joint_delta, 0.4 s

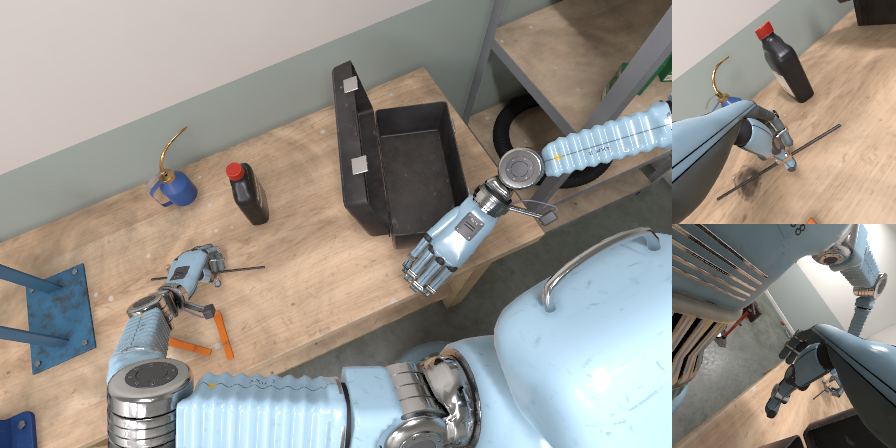R joints 107 47 -105 120 -22 32 85, 273 89 1059, 11 12 -99, -69 73 1, 84, tips 16 39 127, 25 139 127, 7 139 127, -11 140 123, -28 142 106. L joints -39 107 -14 81 23 26 85, 337 597 932, -11 -12 -99, -99 -2 12, 23, tips 16 -69 128, 25 -109 127, 6 -109 127, -11 -110 122, -27 -113 106. Torso joints 458. Camera 39 220 1832, 41 8 -91, -5 -99 -11

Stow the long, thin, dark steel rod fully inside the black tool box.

R586502416572532360638501i500500500m500500500r500500500l500499500 L744424354406222499674499t500500500i500499500m500500500r500500500l500500500
